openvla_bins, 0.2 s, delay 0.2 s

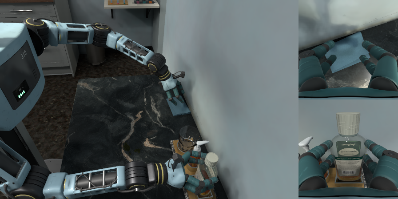R 179 222 628, 98 0 19, 15 65 -75, 65, tips 18 -40 131, 19 41 131, -19 41 131, -19 -40 131. L 151 -12 1014, 53 70 47, -18 64 -75, 56, tips 19 36 131, 19 -36 131, -19 -36 131, -19 35 131. Base. Camera 717, 3 -76 -65

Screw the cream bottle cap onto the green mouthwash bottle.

128 131 131 128 128 128 114 128 128 128 128 128 128 128 128 128 128 128 128 128 128 128 128 128 128 127 128 128 128 128 128 128 128 128 128 128 128 128 128 128 128
